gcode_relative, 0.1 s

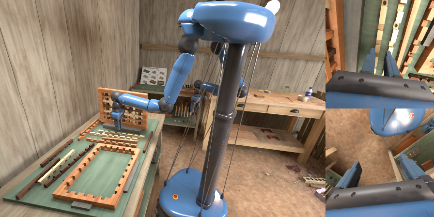R 185 -200 942, 0 0 -100, 0 100 0, 94. L 445 417 909, 0 0 -100, -48 88 0, 24. Base. Camera -377 1008 1472, 56 -74 -38, -78 -62 6

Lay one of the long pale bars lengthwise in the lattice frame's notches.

T2 G91 G1 X1.9 Y-0.6 Z-1.5
